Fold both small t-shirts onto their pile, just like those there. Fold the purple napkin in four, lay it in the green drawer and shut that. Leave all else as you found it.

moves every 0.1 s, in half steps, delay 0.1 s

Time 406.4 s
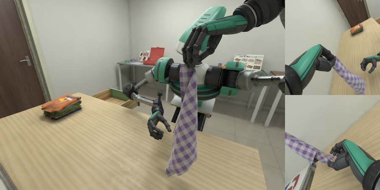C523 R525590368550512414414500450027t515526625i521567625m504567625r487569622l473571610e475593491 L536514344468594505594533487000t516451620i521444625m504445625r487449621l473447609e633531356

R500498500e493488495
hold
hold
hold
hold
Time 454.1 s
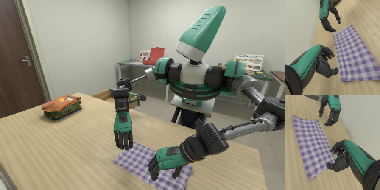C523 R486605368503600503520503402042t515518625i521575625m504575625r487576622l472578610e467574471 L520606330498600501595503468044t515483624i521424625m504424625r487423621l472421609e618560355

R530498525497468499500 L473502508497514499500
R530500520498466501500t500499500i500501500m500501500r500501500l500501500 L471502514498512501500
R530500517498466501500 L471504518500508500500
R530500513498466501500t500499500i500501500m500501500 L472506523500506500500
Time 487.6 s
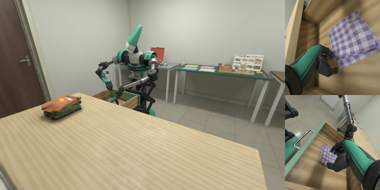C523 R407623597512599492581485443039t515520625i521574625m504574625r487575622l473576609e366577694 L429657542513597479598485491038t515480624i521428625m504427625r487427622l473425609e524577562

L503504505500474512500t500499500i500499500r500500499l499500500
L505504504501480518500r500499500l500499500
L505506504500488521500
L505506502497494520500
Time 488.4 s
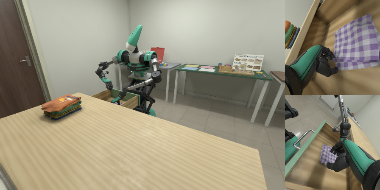C523 R408623597512599492581485443039t515520625i521574625m504574625r487575622l473576609e366577694 L430658544497598480599506510036t515479624i521428625m504428625r487428622l473425609e533582564

L502504499500498500500t500498500i500502500m500502500r500502500l500502500
L503504498499494503500t501493499i500504500r500506500l500506500
L505502497499490503500t502485497i500507499m500503499
L505502497499490503500t502480495i499509498m500505499r500504500l500505500
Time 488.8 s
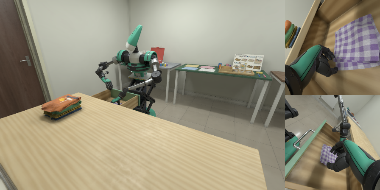C523 R407623597512599492581485443039t515520625i521574625m504574625r487575622l473576609e366577694 L430658544496598479599506512034t514478624i521430625m504429625r487430622l473428609e534582565

L503502498499490503500t501484496i499508498m500505499r500503500l500503500
L504500500500488500500t500493499m500504500r500503500l500503500
L504500500500488500500t500495499i500505499m500504499r500504500l500504500
L504498500499488503500t499511504i501498502m500502501r500501500l500501500
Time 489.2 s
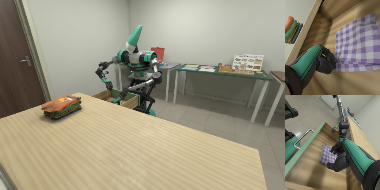C523 R407623597512599492581485443039t515520625i521574625m504574625r487575622l473576609e366577694 L431659543497598479598507521007t516458620i520439623m504435624r487435622l472433609e535585566

L506500499499486503500t499509504i501496502m500499501r500503500l500503500
L506500499499484503500t499509503m500499501r500501500l500501500
L504500500498482501500t500502501i500499500r500503500l500503500e501510506
L503502498498482501500t501494498i500505499m500503499r500503500l500503500
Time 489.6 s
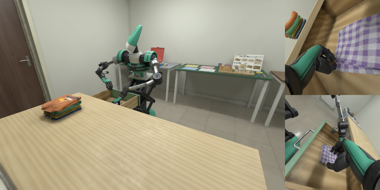C523 R407623597512599492581485443039t515520625i521574625m504574625r487575622l473576609e366577694 L432659543497598479595509531014t515465623i521437625m504435625r487438622l472436609e537587568

L502502499498488501500t501487496i499508498m500505499
Lt502486495i499508498
Lt501493498i500504499r500501500l500501500
L500498500t499513504i501495502m500499501r500497500l500497500
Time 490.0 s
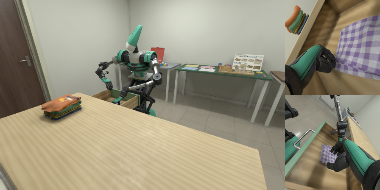C523 R407623597512599492581485443039t515520625i521574625m504574625r487575622l473576609e366577694 L433659543499597478591510539000t516455620i520443623m504440624r487441622l472439609e537589569

hold
hold
hold
Lt500505501
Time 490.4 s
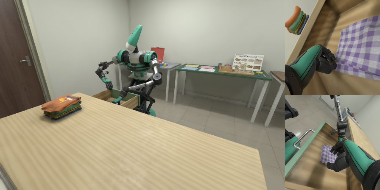C523 R407623597512599492581485443039t515520625i521574625m504574625r487575622l473576609e366577694 L432659543499597477591510539011t515465623i521439625m504439625r487438622l472436609e537589569

hold
L501496502
L501492502t500507502i500498500m500498500r500498500l500498500
L500488500m500497500r500497500l500497500
L500486500t500501500r500498500
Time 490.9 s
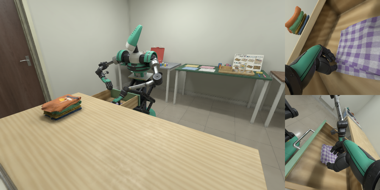C523 R407623597512599492581485443039t515520625i521574625m504574625r487575622l473576609e366577694 L433658543499597477591510539018t515471625i521438625m504438625r487437622l472435609e537589569

L502488503502494499500t500501499i500496500m500496500r500497500l500497500
L501494506502486499500t500499499i500499500m500499500r500499500l500499500
L500498509503480496500t500505500i500494500m500495500r500494500l500495500
L501500511502476495500t500501500i500498500m500499500r500498500l500498500
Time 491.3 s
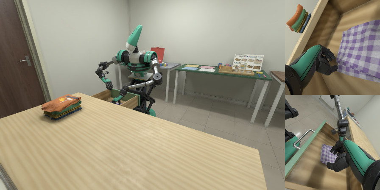C523 R407623597512599492581485443039t515520625i521574625m504574625r487575622l473576609e366577694 L433656544501598478589509545022t515472624i521435625m504435625r487434622l472432609e537589569

L503500510502474495500t500506500i500494500m500494500r500494500l500494500
L501500511503476496500t500501500i500499500m500499500r500499500l500499500
L500498509503478496500t500506500i500494500m500494500r500494500l500494500
L502498508503480496500t500506500i500494500m500494500r500494500l501494500
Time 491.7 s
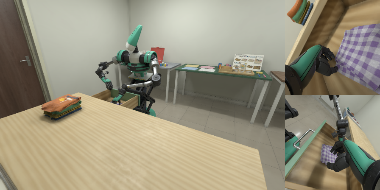C523 R407623597512599492581485443039t515520625i521574625m504574625r487575622l473576609e366577694 L434656546508598481579505561031t515476624i521430625m504430625r487429622l472428609e534592570

L502498503501488497500
Le494496497
hold
hold
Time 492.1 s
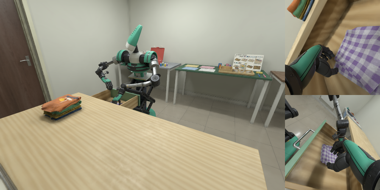C523 R407623597512599492581485443039t515520625i521574625m504574625r487575622l473576609e366577694 L434656547511598483574504567043t515482624i521424625m504424625r487423622l473422609e531593571

R499498503500504500500 L501506502500506500500t500501500m500499500
R498496505499506498500 L502512503500510500500i500499500r500499500l500499500
R496496509497508499500 L504512503500510500500t500501500
R497496511497510499500 L503510501
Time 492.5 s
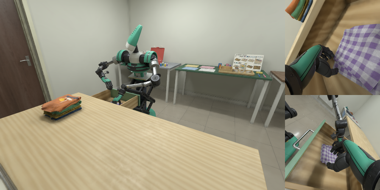C523 R407622597512599491579485441039t515520625i521574625m504574625r487575622l473576609e366577696 L434657547510598482577504563044t515482624i521423625m504423625r487423622l473421609e532592571

R497496511499512498500 L500506500
R497496511499512498500t500501500i500499500m500499500r500499500l500499500 L500504500498500501500t500499500i500501500r500502500l500501500
R495496512500512500500 L502502499498494501500t501494500i499503500m500501500r500506500l500506500
R496494514500512500500t500502500 L504502500501488502500t501488498i499506499m500503499
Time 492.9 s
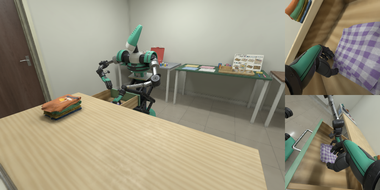C523 R406622600512599489574483434039t515520625i521574625m504574625r487574622l473576609e365574701 L434658547509598481578505562044t515483624i521424625m504423625r487424622l473422609e532593571

R494494515499514498500t500501500i500499500 L506502499501484502500t502482496i500509498m500505499r500504500
R493496513499514498500t500502500m500499500r500499500l500499500 L506500499498482501500t502483496i500509498m500506499r500503500l500503500
R493496513497514499500t500500499 L504498500498482501500t500492499i500505500m500504500r500503500l500503500
R496494514497514499500t500501500i500499500 L503498501498482501500t499504502i500499501r500504500l500504500
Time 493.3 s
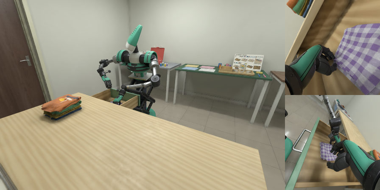C523 R405621603512598487566482427036t515522624i521573625m504573625r487573622l472575609e365571706 L435659547510598482570505571018t517464621i521434624m504429624r487430622l473428610e532594572

R496494514499512498500t500499500 L504500500500482500500t499508503m500501501r500505500l500504500
R498496513499512498500r500499500l500499500 L505500497499482498500i500499501l500504500
R497496511499512498500t500501500m500499500 L503500498499480498500t500504501i500499501r500501500l500501500
R496496509500510500500t500501500 L504500500500478500500t500505500r500497500l500497500
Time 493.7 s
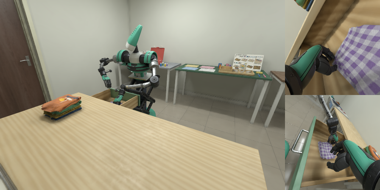C523 R404620605511598484559481421036t515522624i521572625m504572625r487572622l472574609e365566711 L436659546513598484559506580024t515470624i521432625m504430625r487435622l473433610e530596573

R498496508500508500500 L504500500498478501500t500506501i500498500r500495500l500495500e486504503
R498498508499508498500 L504500500498480501500
L504500500500486500500t500504501i500499500
Lt500504501
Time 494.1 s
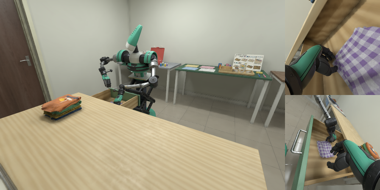C523 R403619607511598483553480418034t515522624i521572625m504571625r487572622l472574609e366563714 L437658546514598485546506588029t515474624i521430625m504430625r487430622l473428610e527597574

hold
hold
R490498515498500501500i500499500 L500496500
R478498531497500502500r500499500l500499500 L500492500t500505500i500499500m500498500r500498500l500498500
R470500540497500502500t500504499i500497499m500498499 L500482500
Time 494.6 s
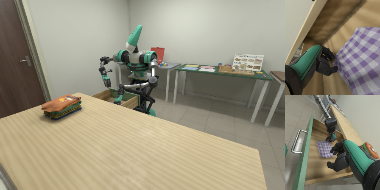C523 R403619608511598483553480418034t515522624i521571625m504571625r487572622l472574609e366561716 L438658546515598486545506589031t515476625i521430625m504430625r487430622l473428610e526598575

R470502544497500502500t500501500i500499500m500499500l500499500 L500476500t500501500i500498500m500498500r500498500
R470502549495500503500t500504500i500498500m500499500 L500474500500502500500t500499500
R470504553495500503500t500500501i500500501r500499500l500499500 L501474502498504501500t500500499i500498500m500498500r500498500l500498500
R471506555497500502500t500504500i500498500m500499500 L501470502499504503500r500499500
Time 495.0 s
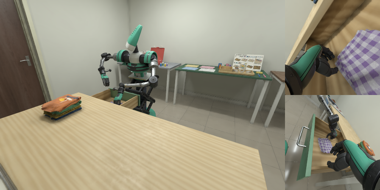C523 R396619617509597479553478419030t515525624i521569625m504570625r487571622l472573609e369549724 L437654547515598486546506589036t515479625i521428626m504428625r487428622l473426610e527597574

R475508558495500503500t500499500i500499500m500500501r500499500l500499500 L503468501499504503500t500502500i500498500m500498500r500498500l500498500
R480510559495500503500m500499500r500499500l500499500 L503466501499504503500
R487512558495500503500t500499500m500498500r500498500l500498500 L503464501500506504500t500502500i500498500m500498500r500498500l500497500
R496512555495500503500 L505460502500506504500m500498500r500498500
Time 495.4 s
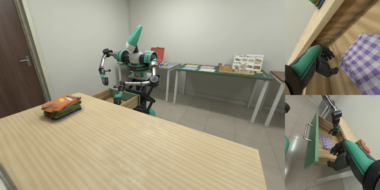C523 R391621630508597476553475419029t515525624i521568625m504570626r487570622l472572609e375537731 L438647547512598484548508587040t515481624i521426626m504426625r487425622l472424610e530595572

R505514557495500503500m500499500l500498500 L505460502499506503500t500502500i500498500m500498500r500498500e515482487
R515522563494500506500t500505499i500497499m500499499e543496544 L507458501500506504500t500502500i500498500m500498500r500498500l500498500
R522530568496502509500t500502500i500498500m500498500r500498500l500498500e552506551 L507458501500508504500t500503500i500497500m500498500r500498500l500498500
R528534567496502509500t500503500m500499500e554512552 L510458501499512507500t500504500i500496500m500497500r500497500l500497500
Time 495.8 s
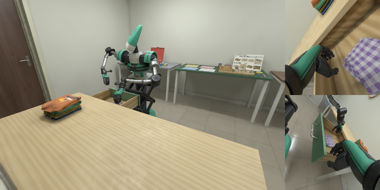C523 R391624642505596471554473420026t515526624i521567625m504568625r487568622l472570609e383534740 L439639547508598484552510585044t515483624i521424626m504424625r487423622l472421610e533592570

R529538564498502508500t501507498i500497499m500498499e554516548 L515458498500516509500t500502500i500498500
R526540550497502506500t500501500i500499500m500499500e546524536 L521460497500518509500t500504500i500496500m500496500r500496500l500496500
R520540532498502505500t500506499i500496500m500498500e529526523 L525460495500518509500t500502500i500498500m500498500l500498500
R517538514501502506500t499498501i500501501m500501501 L528462493500518509500t501505500i500495500m500495500r500495500l500496500
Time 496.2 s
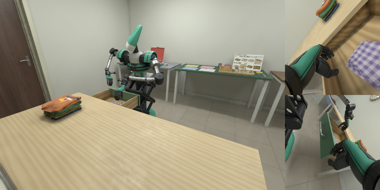C523 R397632654498594467554474420018t516532623i521564625m504566625r487566622l472568609e394538750 L442629547501598483560513579051t514486624i521420626m504420625r487420622l472417610e542587569

R520534498503504505500t499496501m500500501 L530462492500518509500t501502500i500498500m500498500r500498500l500498500
R529532486 L535466492500516509500t500505500i500495500m500495500r500495500l501498500
R538530478502504503500 L536466491500516509500t500502500i500498500m500498500r500498500l500498500
R544528476502504503500m500500499 L536468491500516509500t500505500i500495500m500495500r500495500l501498500
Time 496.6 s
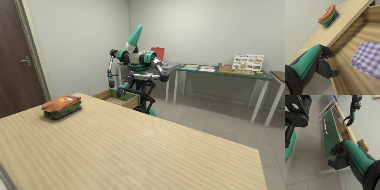C523 R401640655494595468553476419022t515529624i521565626m504566626r487566622l472568609e393543750 L448621545492598483569518570059t515490624i521416626m504416625r487415622l472414610e555580569

R547526474502504503500 L536470491500514509500t500502500i500498500m500498500r500498500l500498499
R549524473 L535474489501512506500t500505500i500496500m500496500r500496500l500496498
R548522471502502503500e444528445 L534476490501512506500t500503500i500498500m500498500r500498500
R544520473e441524432 L530478492501510506500t500504500i500497500m500496500r500497500l499494498
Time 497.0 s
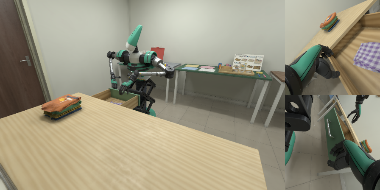C523 R411646649490595470551478417023t514528624i521565626m504566625r487566622l472568609e383549743 L455615543484597484575522562068t515494624i521411626m504412625r487411622l473412610e567571572

R541518475501502502500 L526484493500508504500
R523510485 L516492496
L504498500500502500500
L500498500
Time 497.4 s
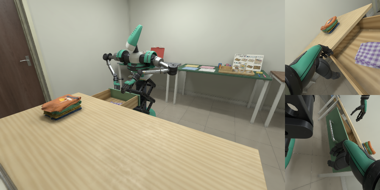C523 R419650644488595471550480416023t514528624i521565626m504566625r487566622l472568609e373554730 L461611542480597485578525557075t515498624i521409626m504408625r487408622l472408608e573565576

hold
hold
R496500493499502498500
R492500486497504499500
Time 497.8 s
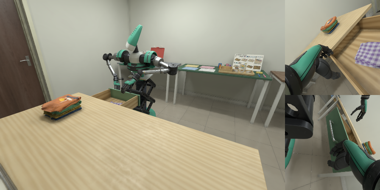C523 R419650644488595471551480416023t514528624i521565626m504566625r487566622l472568609e373554731 L461611542480597485578525557075t515498624i521409626m504408625r487408622l472408608e573565575

R490500483497504499500
R489502481496504497500
R487502477495506498500
R484502475495508498500
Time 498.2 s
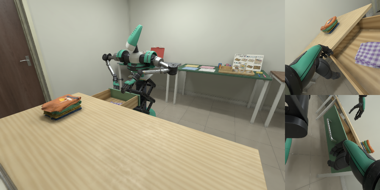C523 R417650641489594469548478415023t514528624i521565626m504566625r487566622l472568609e372555728 L461611542480597485578525557075t515498624i521409626m504408625r487408622l472408608e573565575

R483502473495508498500
R480502468495508498500
R479502466494508497500
R477504463494510497500e492514482
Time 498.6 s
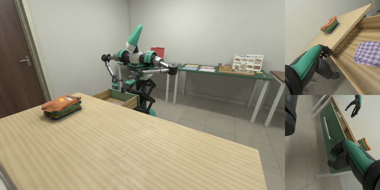C523 R414650635488593466543474413023t514528624i521565626m504566625r487566622l474568609e369557724 L461611542480597485578525557075t515498624i521409626m504408625r487408622l472408608e573565575

R477504463494510497500l497501500
R474504462494510497500l496501500
R474500457491510496500
R474502457491512496500l495501501
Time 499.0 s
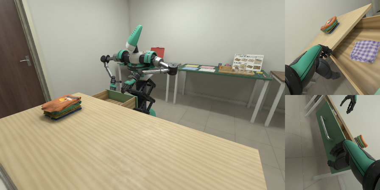C523 R409651627488592462536469412023t514528624i521565626m504566625r487566622l475567609e367560719 L461611542480597485578525557075t515498624i521409626m504408625r487408622l472408608e573565575

R474504457492512498500
R473504456494512497500
R472504454493512495500l496501500
R470504455491512496500
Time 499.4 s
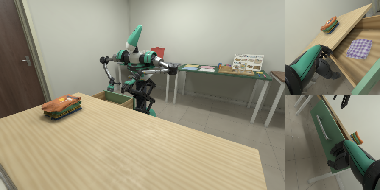C523 R404652617487590458528462412023t514528624i521565626m504566625r487566622l473567609e366563713 L461611542480597485578525557075t515498624i521409626m504408625r487408622l472408608e573565575

R472504454492512498500l495502500
R472504454492512498500
R471504452491512496500
R472504454493512495500
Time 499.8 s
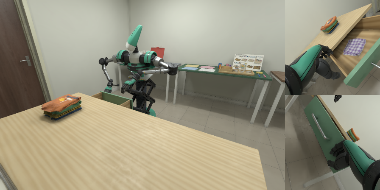C523 R398653607485587453519456412023t514528624i521565626m504566625r487566622l471567609e364567707 L461611542480597485578525557075t515498624i521409626m504408625r487408622l472408608e573565575

R472504454493512495500e497512463
R472504454491512496500l498502500
R472504454492512498500
R473504456494512497500
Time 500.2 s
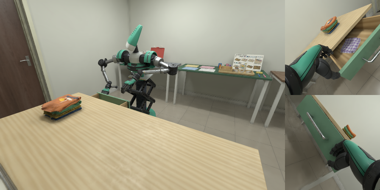C523 R392653597483584449509450414023t514528624i521565626m504566625r488565622l470568609e364570699 L461611542480597485578525557075t515498624i521409626m504408625r487408622l472408608e573565575

R473504456494510497500l499501501
R475504455492510498500r500501500l500500501
R476504456492510498500
R477504458493510495500l501499500
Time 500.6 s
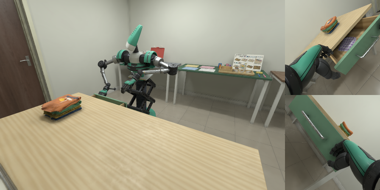C523 R386654587481582446501445417023t514528624i521565626m504566625r488565621l469569610e365574693 L461611542480597485578525557075t515498624i521409626m504408625r487408622l472408608e573565575

R477504463494510497500r499502500l503499499
R478504464494510497500
R478504464494510497500r499503501
R479502466495508498500
